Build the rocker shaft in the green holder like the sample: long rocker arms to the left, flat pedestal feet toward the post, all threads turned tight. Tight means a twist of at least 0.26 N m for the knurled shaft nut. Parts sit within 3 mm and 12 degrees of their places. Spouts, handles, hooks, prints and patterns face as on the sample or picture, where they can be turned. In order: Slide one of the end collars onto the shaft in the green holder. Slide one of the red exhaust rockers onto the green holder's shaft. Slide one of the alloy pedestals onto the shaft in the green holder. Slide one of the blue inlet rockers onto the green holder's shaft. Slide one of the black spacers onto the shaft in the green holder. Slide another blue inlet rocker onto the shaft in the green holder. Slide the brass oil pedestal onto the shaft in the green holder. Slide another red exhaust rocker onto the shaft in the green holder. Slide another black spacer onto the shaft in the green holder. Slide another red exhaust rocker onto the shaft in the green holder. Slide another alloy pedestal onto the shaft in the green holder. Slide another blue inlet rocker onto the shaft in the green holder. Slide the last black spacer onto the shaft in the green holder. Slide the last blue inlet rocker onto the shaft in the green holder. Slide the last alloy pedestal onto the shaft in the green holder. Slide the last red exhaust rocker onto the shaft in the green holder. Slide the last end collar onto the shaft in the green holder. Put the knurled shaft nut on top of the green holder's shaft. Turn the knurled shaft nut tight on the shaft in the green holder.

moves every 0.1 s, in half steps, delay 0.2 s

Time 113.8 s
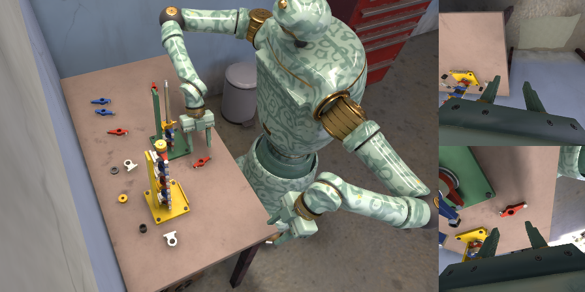C553 R500737422520589460590500544055e469667511 L552712338459591489524499403048e644679342

R512518488497470497500
R507512492497478499500
R505506496498488501500
hold
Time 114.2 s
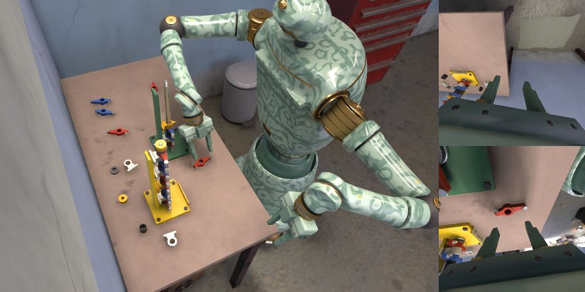C553 R502741420528588462580500560055e469672508 L552712338459591489524499403048e644679342

hold
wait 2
R500500500500500500540
R500500500500500500540
R501498502500500500540
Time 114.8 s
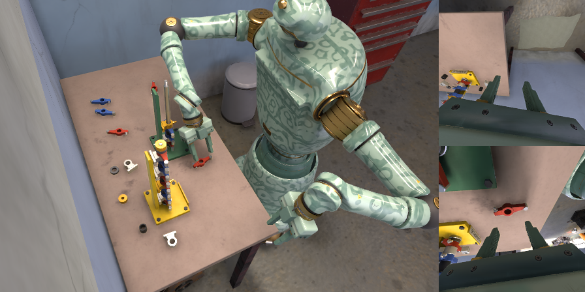C553 R503741420529588463579500561066e469673508 L552712338459591489524500403048e644679342

R501498502500500500514
hold
hold
R503514501
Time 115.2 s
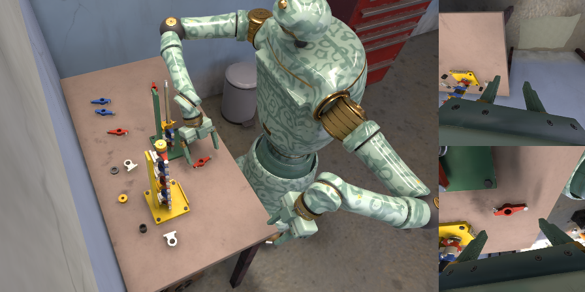C553 R503741420529588463579500561109e469673508 L552712338459591489524499403048e644679342

R507540501
R507556501
R503556501
R501542502
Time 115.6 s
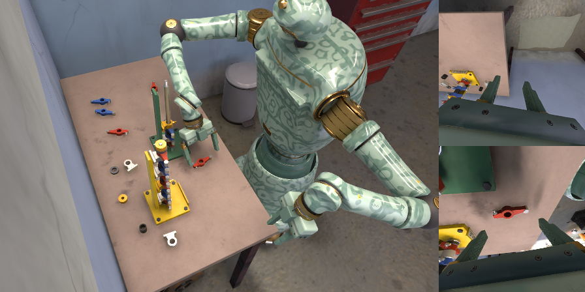C553 R504747420529588463579500562109e470678507 L552712338459591489524500403048e644679342

R500520500
hold
R500500500
hold
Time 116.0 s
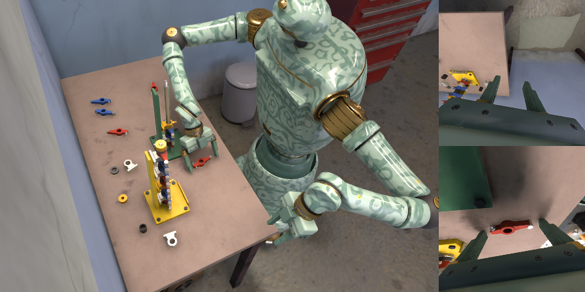C553 R504754420529588463579500562109e470681507 L552712338459591489524499403048e644679342

hold
R500500500500502500460
R500500500500502500460
R502500499500500500460
R502500499501500502490
R503492497501502502490e498488495
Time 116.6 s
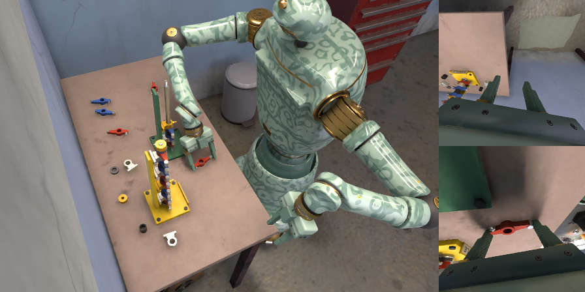C553 R504754420529588463579499561081e470681507 L552712338459591489524499403048e644679342

R508476490498504501490e498480490
R520472471498510501500
R535482447500520500500
R547496430499526498500
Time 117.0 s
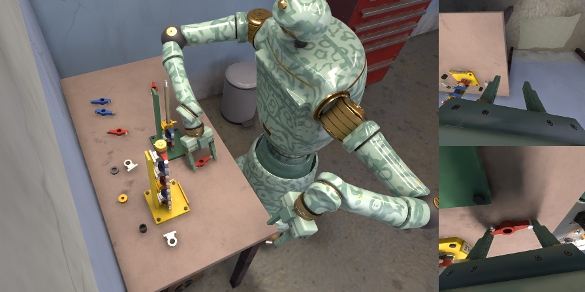C553 R506750417527588461582500558081e470678503 L552712338459591489524499403048e644679342

R551498424499530498500
R550498427500530500500
R548498427500528500500
R540506442498522501500
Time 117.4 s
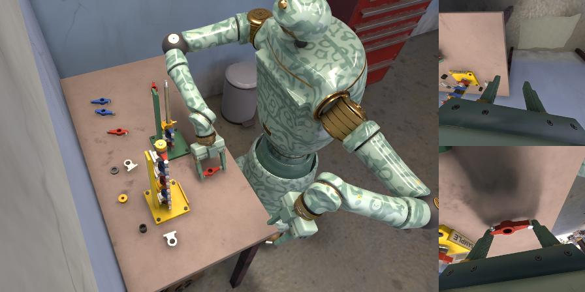C553 R516750401519588457592500540081e475679486 L552712338459591489524499403048e644679342

R523518468498514501500
R508520488
R503514497499502498500
R502506499
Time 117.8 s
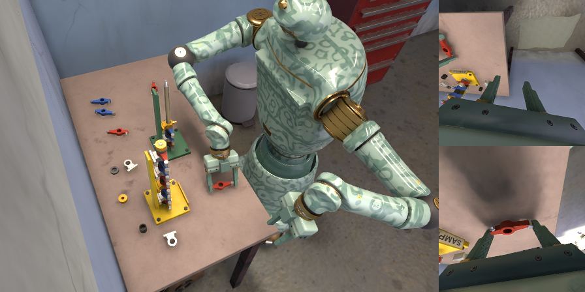C553 R521753393513588455596500529081e479682477 L552712338459591489524499403048e644679342

R500502500
hold
R500502500500500500500
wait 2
R500502500500500500527
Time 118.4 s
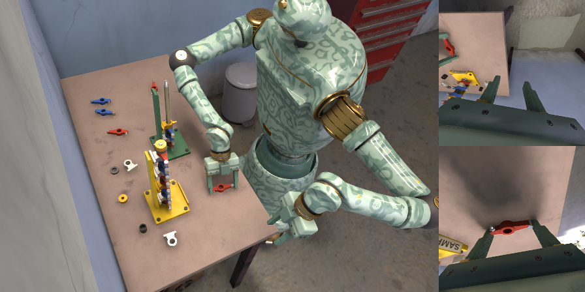C553 R521754393513588455596500529081e480683477 L552712338459591489524499403048e644679342

hold
hold
hold
R498498501497500499500
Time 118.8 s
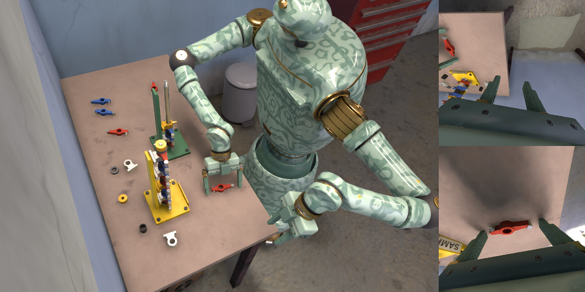C553 R522754393513588455596500528108e480683477 L552712338459591489524499403048e644679342

R498490501489500496500
R500486500481500493500
R501490502475500494500
R501498502475500494500
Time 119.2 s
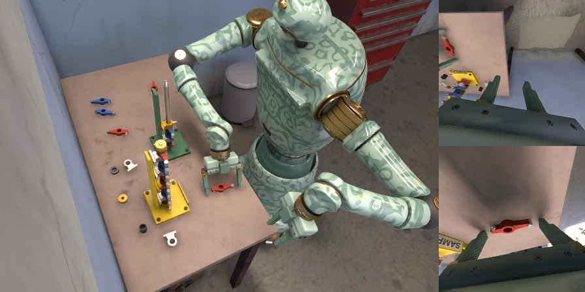C553 R521752393516583446596500528108e478685481 L552712338459591489524500403048e644679342

R498504501480500494500
R498504501487500495500
R501502502493500499500
hold
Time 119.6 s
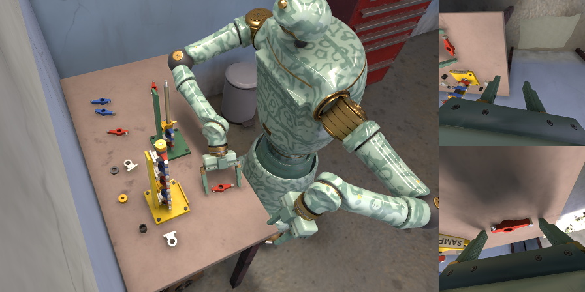C553 R521753393519575437596500528108e477692489 L552712338459591489524500403048e644679342

hold
R500500500
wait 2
R501500502500500500460
R501500502500500500460
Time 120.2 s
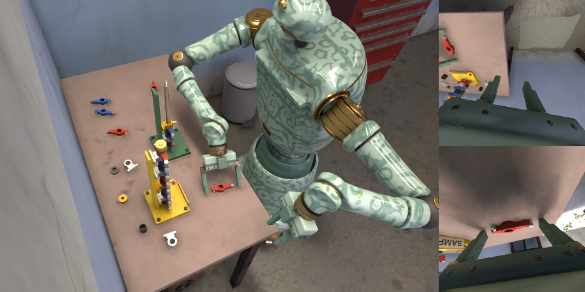C553 R521753393519574436596500528108e478693489 L552712338459591489524500403048e644679342

R500498500500500500460
R500498500500500500490
R502494499500500500490
R501472502500500500490
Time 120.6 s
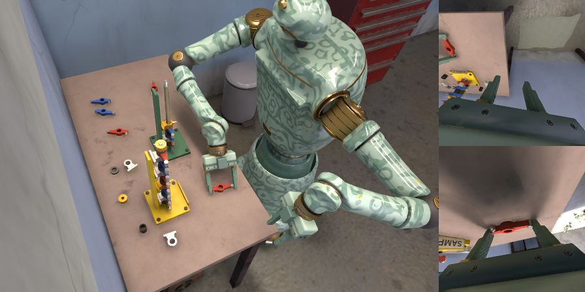C553 R521753393519574436596500528081e478693489 L552712338459591489524500403048e644679342

R499444503
R493418508500508500500
R485404516500518500500e479442512
R475408522500528500500e481446520
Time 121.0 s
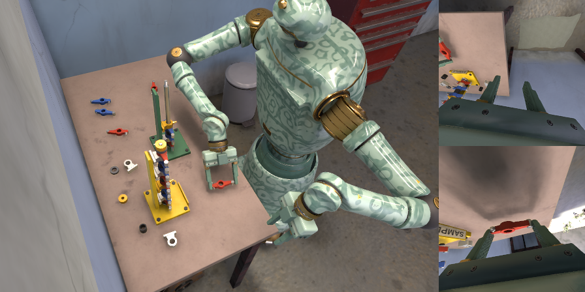C553 R520740394516574435597500524081e475687490 L552712338459591489524500403048e644679342

R467420528500534500500e484454523
R465426529500536500500e488454521
R465428529500538500500e490450516
R465428529500538500500
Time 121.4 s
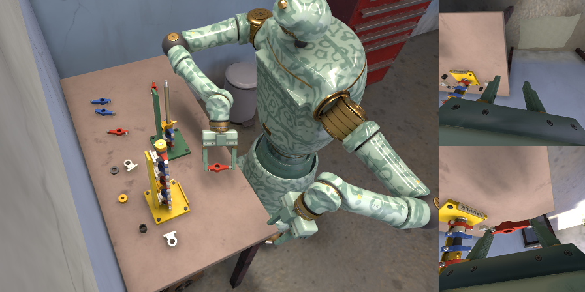C553 R514725399502574433600500503081e472676494 L552712338459591489524500403048e644679342

R464428532500538500500
R463428530500538500500
R465428529500538500500
R465426529500538500500
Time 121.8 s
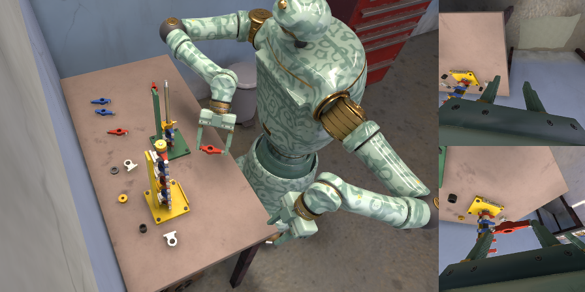C553 R505707406481574436596500472081e470663497 L552712338459591489524500403048e644679342

R466428531500538500500
R465428529500538500500
R463426530502538499500
R463426530502538499500
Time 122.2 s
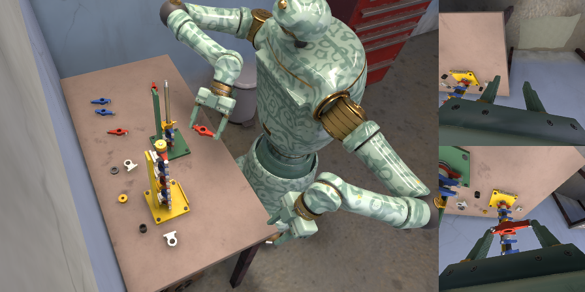C553 R498694412466574442586500449081e472648500 L552712338459591489524500403048e644679342

R463426530500538500500
R465426529500538500500
R463428530500538500500
R456432538500538500500
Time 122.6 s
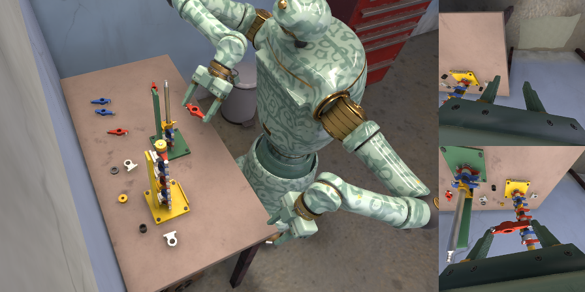C553 R489676419450575456566500425081e478631504 L552712338459591489524499403048e644679342

R446440545500534500500
R433460555501526502500
R425482563501518502500
R435498554
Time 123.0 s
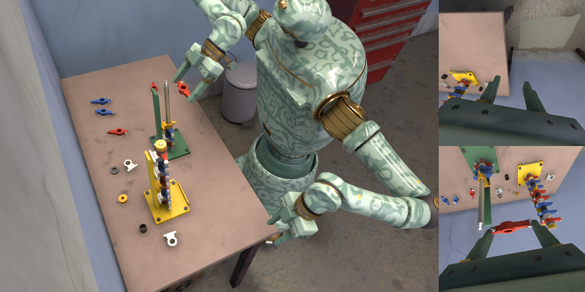C553 R479666427442575467549500413081e482623512 L552712338459591489524500403048e644679342

R454504539500504500500
R476504520
R493500508
hold
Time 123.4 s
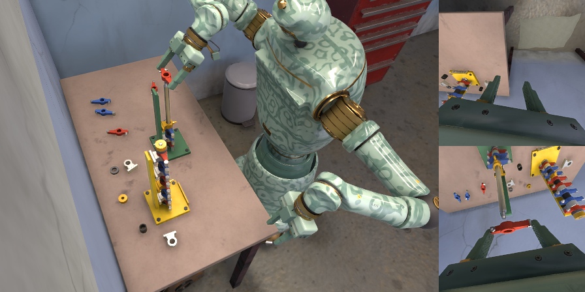C553 R468667436441575470545500411081e480627522 L552712338459591489524500403048e644679342

hold
hold
R503508501
R502518504
R502522504
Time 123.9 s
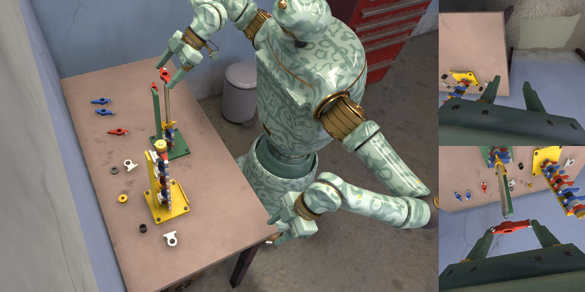C553 R468667436441575470545500411081e480627522 L552712338459591489524499403048e644679342

R501520502
hold
R500502500
hold
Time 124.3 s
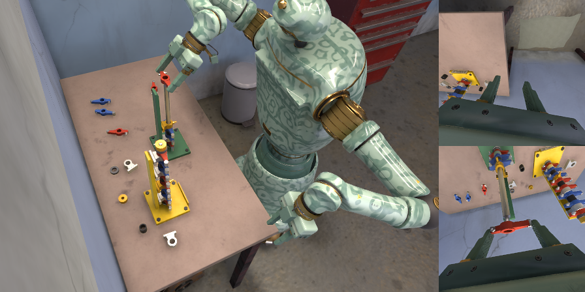C553 R468672437441575470545500411081e478629522 L552712338459591489524500403048e644679342

hold
R503516501
R503536501
R501554502
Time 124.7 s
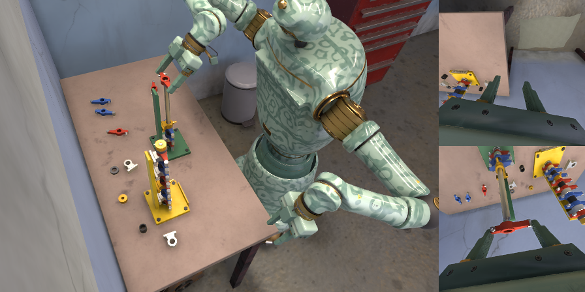C553 R468673437441575470545500411081e478630522 L552712338459591489524499403048e644679342

R499570503
R499582503e477550488
R499592503
R499596503
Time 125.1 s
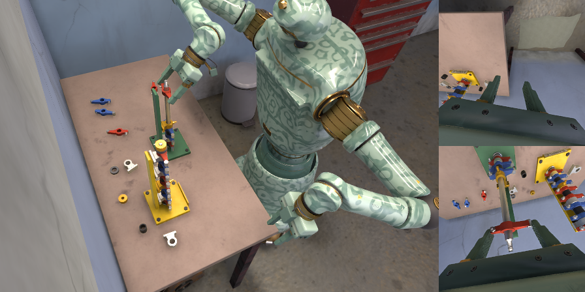C553 R468687436441575470545500411081e474637520 L552712338459591489524500403048e644679342

R499596503
R499592503
R499584503
R499562503
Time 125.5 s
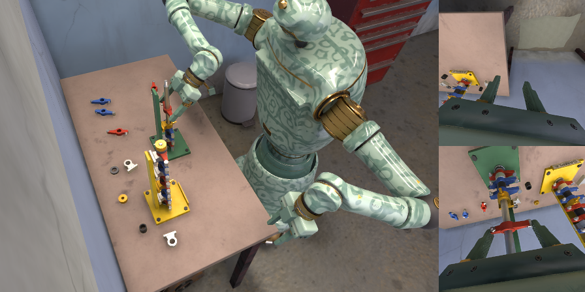C553 R468708437441575470546500411081e470650517 L552712338459591489524500403048e644679342

R499540503
R499520503
R499506503500502500500
hold
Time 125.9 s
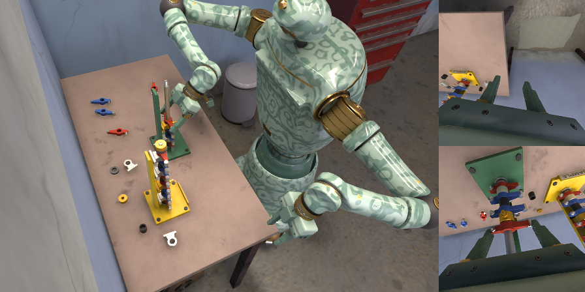C553 R469717437441574469546500411081e469657515 L552712338459591489524500403048e644679342

hold
R499502503500500500525
hold
hold
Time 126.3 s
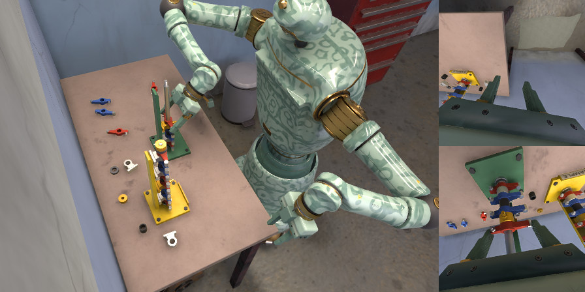C553 R469717437440574470545500411090e469657515 L552712338459591489524500403048e644679342

hold
R505498502 L496500502
R526492514 L476506505499506503500
R546488528501500497500 L451514507500514504500
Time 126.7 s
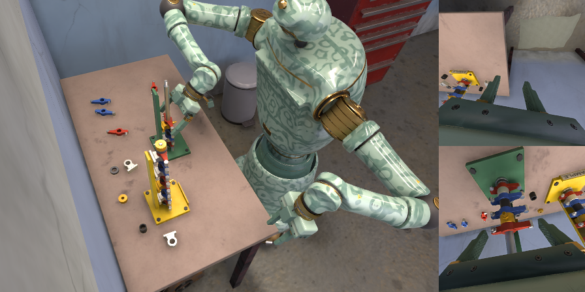C553 R469718437440574470545500411106e469657515 L551713338459591489524500403048e644679342

R538488540506496489500 L428520511499520507500
R516490550512490479500 L410522515497524508500
R486494561516486473500 L401524519498526510500
R463496568515486471500 L399526520501526511500
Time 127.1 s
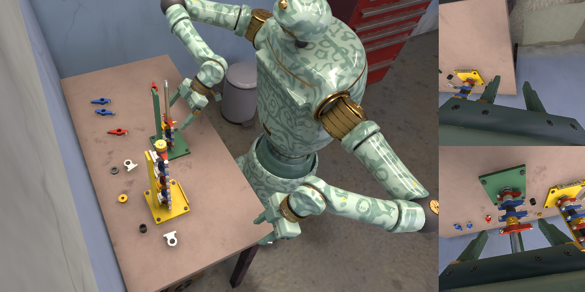C553 R475715447450582472550500413106e470654522 L535717340454589495509499400048e634671335

R453494581512488477500 L400526517501526511500e405460475
R454490596509492487500 L400526517501528511500
R462490605506494495500 L399526520501528511500
R471490610503496497500 L398524518501526511500
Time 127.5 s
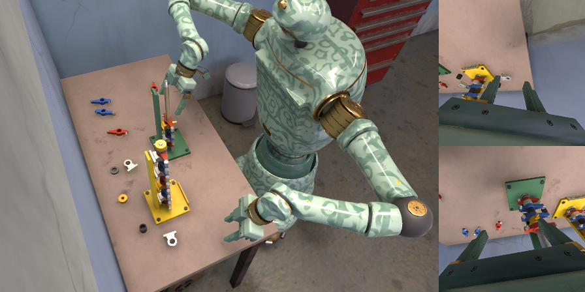C553 R466714465464590476556500417106e477656547 L513724344448585506489500401048e614661328

R478492611502496499500 L400526517501526511500
R481494612502496499500 L400526517502526510500
R485496612502496499500 L400526517502526510500
R489498611502496499500 L400524517503526512500
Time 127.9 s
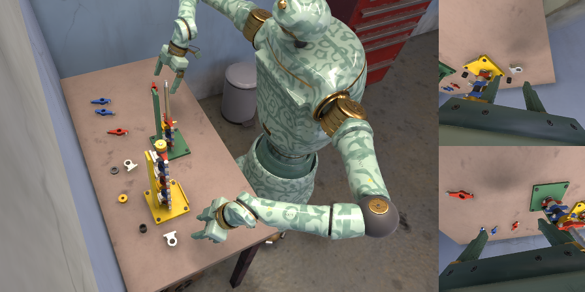C553 R461712489467591475559499419106e493662571 L492729347445582517470500405048e592660328

R498500611503496501500 L401524519503526512500
R507502607503496501500 L402526516504526509500
R518504587501498502500 L402526516504526509500
R523506560499498503500e575530525 L406526516504524509500e407554551
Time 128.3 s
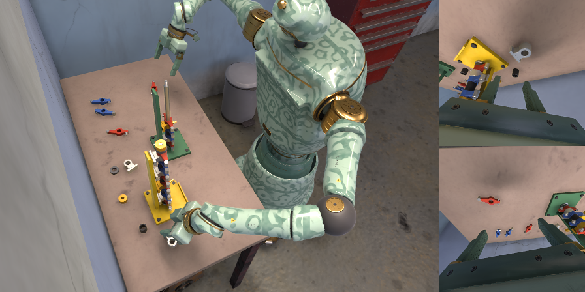C553 R461713512467591474562500421106e516668586 L470735350445578531452500412048e572669332

R516504530 L424522513503518507500
L445514510502514505500
R503500501 L472508506
L490504502
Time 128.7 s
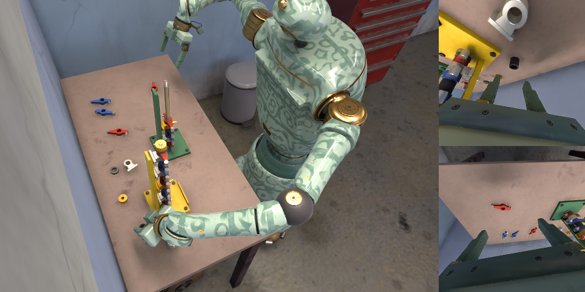C553 R464713517467590473562500422106e526672589 L456739353447575540441500420048e555679343

hold
hold
hold
L502524508
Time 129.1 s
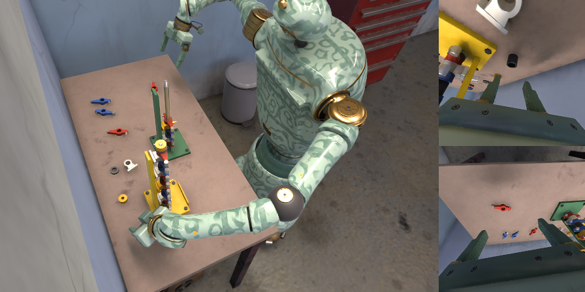C553 R464713518467590473562500422106e526672589 L455740353446574539441500419048e553680344

L503548512
L502558510
L502550504
L501530502501500502500
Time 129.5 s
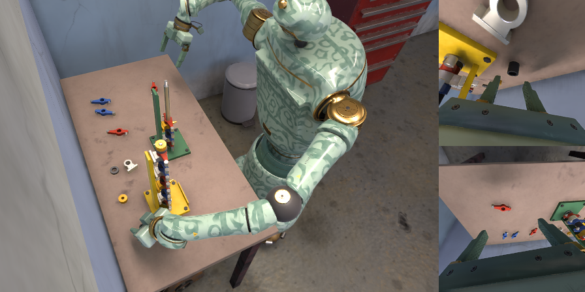C553 R464713517467591473562500422106e526672589 L455749355446574540441500420048e552685346

hold
L500500500
hold
hold
